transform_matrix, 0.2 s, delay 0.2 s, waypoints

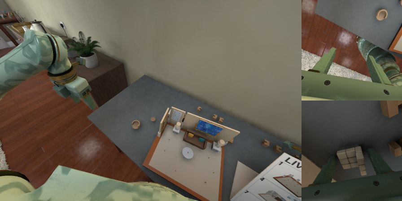R 338 -650 22, -14 -16 -98, 76 -65 -1, 71. L 336 330 320, 0 1 -100, -21 -98 -1, 70. Base. Head 12 49. Camera 119 15 649, 65 13 -75, 20 -98 0
right matrix: 0.631 0.762 -0.144 0.338 0.745 -0.647 -0.161 -0.650 -0.216 -0.005 -0.976 0.022; gripper: 0.071
left matrix: 0.978 -0.207 0.001 0.336 -0.207 -0.978 0.005 0.330 0.000 -0.005 -1.000 0.320; gripper: 0.070
base: 0.000 0.000 0.000
head: 0.201 0.850

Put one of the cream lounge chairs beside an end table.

right matrix: 0.624 0.769 -0.138 0.338 0.752 -0.639 -0.160 -0.650 -0.211 -0.004 -0.977 0.022; gripper: 0.035
